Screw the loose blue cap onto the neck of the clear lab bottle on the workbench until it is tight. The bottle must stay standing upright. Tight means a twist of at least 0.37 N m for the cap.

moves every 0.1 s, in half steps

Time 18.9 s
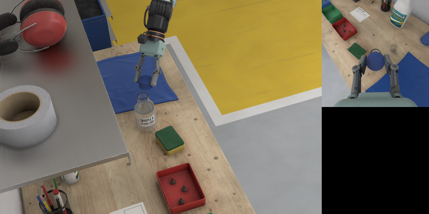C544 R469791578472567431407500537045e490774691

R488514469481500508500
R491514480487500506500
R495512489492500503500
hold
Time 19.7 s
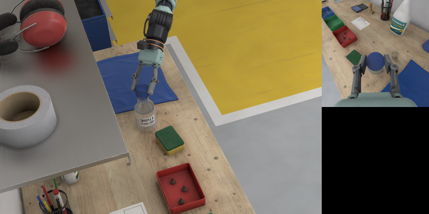C544 R467795573470558425407500537045e490774692

R499510498
R498506494504500499500
R497502492511500495500
R497502492520500491500
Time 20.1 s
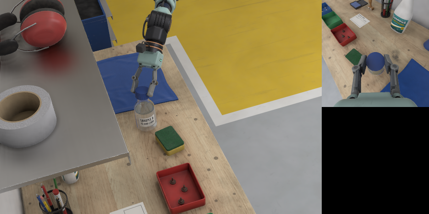C544 R467796572471563428407500537045e489774689

R498502494525500490500
R498504494523500491500
R498506497518500495500
R500508500509500496500
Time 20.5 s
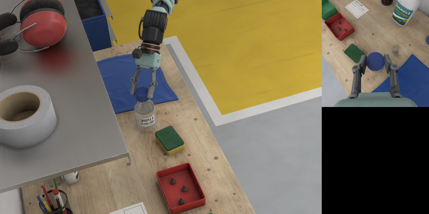C544 R467797571475575438407500537045e488772681

R500510500
R500512503
R500512500
R501512502
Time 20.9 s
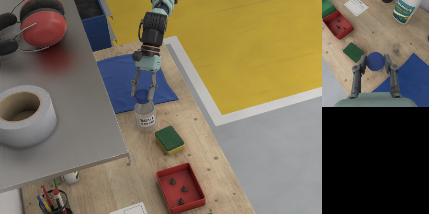C544 R467800571475575438407500538045e488772681

R500510500
R500500500
hold
hold
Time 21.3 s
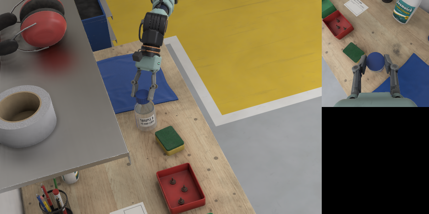C544 R467800571475575438407500537045e488772681

hold
hold
hold
R500500500500500500515
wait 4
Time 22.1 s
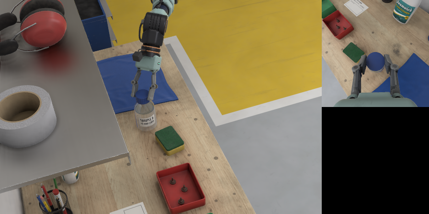C544 R467800571475575438407500537048e488772681

hold
hold
hold
R500500500502500499500
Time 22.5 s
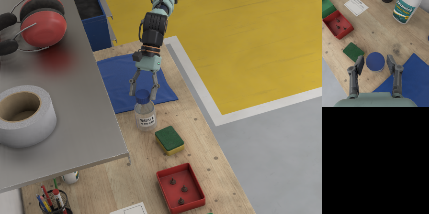C544 R467800571475575438407500537060e488772681

R500500500509500496500
R500502500521500492500
R499504498532500487500
R499506498542500483500
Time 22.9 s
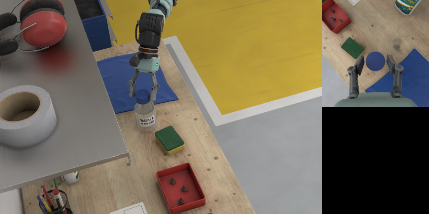C544 R467801571481586453407500538060e487769674

R499504498548500481500
R501502502548500481500
R501500502546500482500
R501500502543500482500
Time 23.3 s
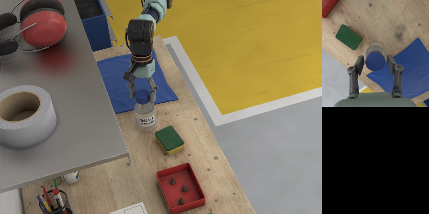C544 R467801571494599485407500538061e483760656

R501498502534500486500
R501498502525500490460
R500500503514500495460
R500498500503500498460
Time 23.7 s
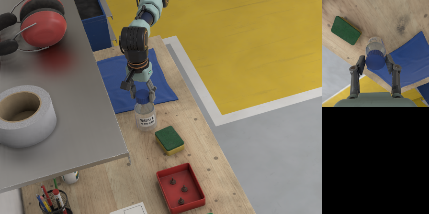C544 R467801571500600500407500537049e480751646

R501500502500500500460
R500502500500500500490
R500502500500500500490
R500502500500500500490
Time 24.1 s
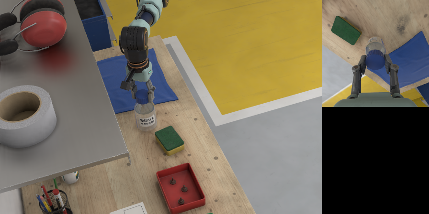C544 R467801571500600500407500537045e480751646

hold
hold
hold
hold
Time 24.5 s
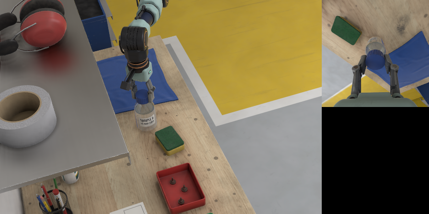C544 R467801571500600500407500537045e480751646

R501504502
R500506503500502500500
R501510504500508500500
R501512504500518500500
